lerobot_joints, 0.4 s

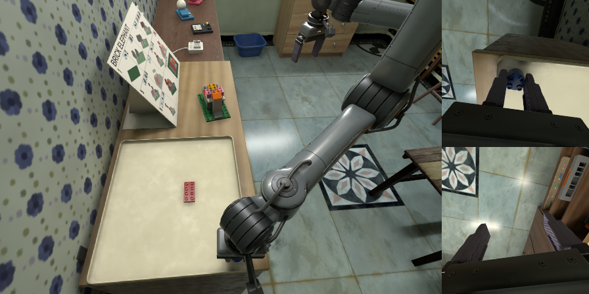R joints 15 -9 -31 78 7 -95 25, 463 7 127, 0 0 -100, 0 100 0, 94. L joints 0 -3 104 88 -3 -85 -128, -51 606 37, 0 0 -100, 44 90 0, 30. Torso joints 657. Base. Camera -139 708 609, 54 -29 -79, -45 -89 3
{"right_j1.pos": 15.1, "right_j2.pos": -8.7, "right_j3.pos": -31.3, "right_j4.pos": 77.7, "right_j5.pos": 6.9, "right_j6.pos": -95.0, "right_j7.pos": 25.5, "right_grip.pos": 100, "left_j1.pos": 0.4, "left_j2.pos": -2.9, "left_j3.pos": 104.3, "left_j4.pos": 87.6, "left_j5.pos": -2.7, "left_j6.pos": -84.8, "left_j7.pos": -127.9, "left_grip.pos": 32, "t1.pos": 656.9, "forward.pos": 0.0, "left.pos": 0.0, "turn_left.pos": 0.0}

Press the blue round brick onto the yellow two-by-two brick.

{"right_j1.pos": 15.1, "right_j2.pos": -8.7, "right_j3.pos": -31.3, "right_j4.pos": 77.7, "right_j5.pos": 6.9, "right_j6.pos": -95.1, "right_j7.pos": 25.5, "right_grip.pos": 100, "left_j1.pos": 0.4, "left_j2.pos": -9.7, "left_j3.pos": 93.4, "left_j4.pos": 99.7, "left_j5.pos": 0.9, "left_j6.pos": -90.0, "left_j7.pos": -118.7, "left_grip.pos": 0, "t1.pos": 656.9, "forward.pos": 0.1, "left.pos": -0.2, "turn_left.pos": 0.0}
